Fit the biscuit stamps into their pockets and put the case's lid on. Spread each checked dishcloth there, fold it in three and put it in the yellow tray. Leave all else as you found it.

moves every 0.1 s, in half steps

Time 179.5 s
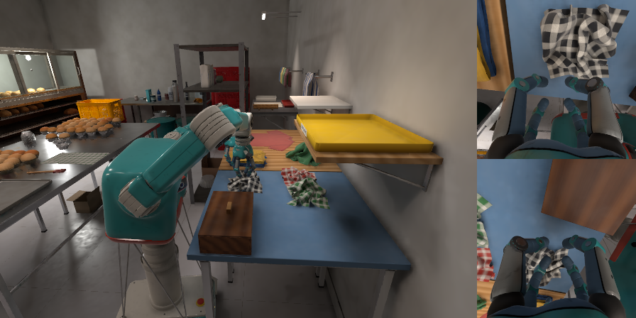C522 R502605473500600500414500552032t500476622i521500622m500521621r478500622e483538404 L491610525500600500576500435040t500526623i526500623m500473623r474500623e468566592

R462556559500490500500 L487536508500484500500
R462554559500490500500 L487536508500484500500
R463554555502492501500m500501500e502514560 L485536506500484500500
R469544544503494500500e500512550 L488528506500486500500
R476528532501496498500 L492518504500490500500
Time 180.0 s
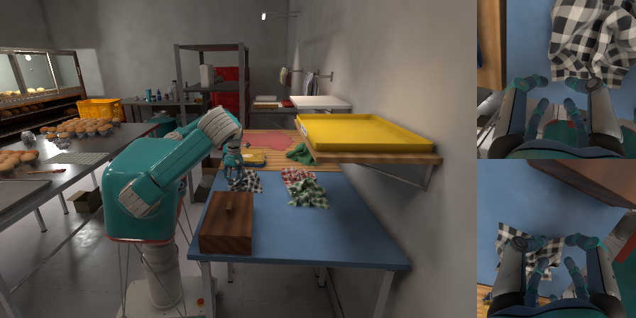C522 R493620488500600500410500544040t500474623i526500623m500527623r474500623e485542420 L488621526500600500585500447040t500526623i526500623m500473623r474500623e467570595

R487514518 L494508501
R496502505500498500500
L498498499
hold
hold
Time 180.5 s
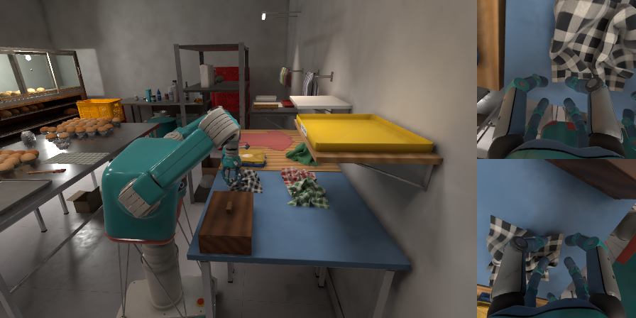C522 R491622490500600500410500543040t500474623i526500623m500527623r474500623e485543422 L487622527500600500586500449040t500526623i526500623m500473623r474500623e467570596

R497504500 L497504500
R497514500 L497514500
R496524499 L496524502
R494530501 L494530501e502508501
R494532501500498500500 L494532501
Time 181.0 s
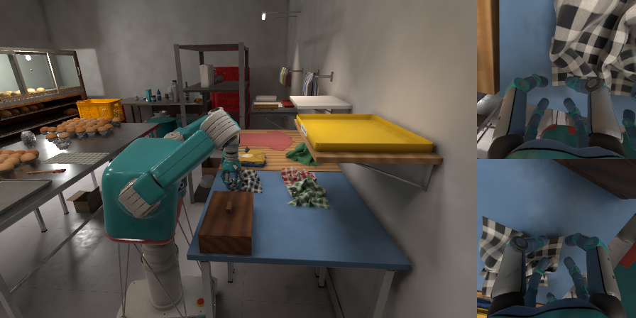C522 R491627490500600500410500543040t500474623i526500623m500527623r474500623e486545424 L487627527500600500586500449040t500526623i526500623m500473623r474500623e467572596

R496530499 L494530501
R496524499 L495524504
R494516501 L496516502
R497508500 L497508500
hold
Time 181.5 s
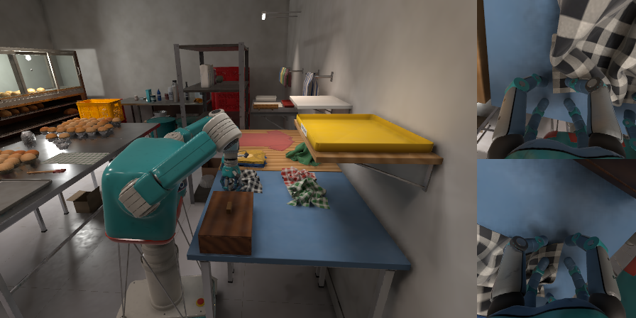C522 R490634490500600500409500542040t500474623i526500623m500527623r474500623e487548426 L486634527500600500586500449040t500526623i526500623m500473623r474500623e467575597

hold
hold
hold
R498496499 L498496499
hold
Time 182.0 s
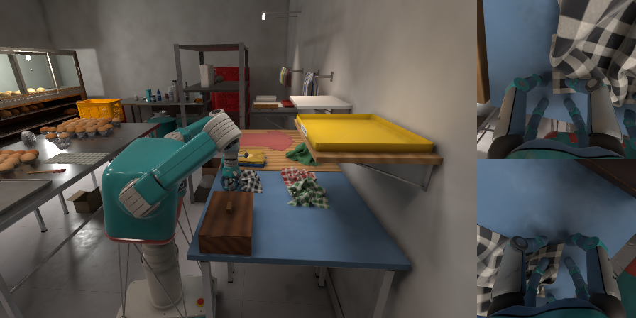C522 R490634490500600500409500542040t500474623i526500623m500527623r474500623e487548426 L486634527500600500586500449040t500526623i526500623m500473623r474500623e467575597

L498494499
hold
hold
hold
R498500499 L500500500
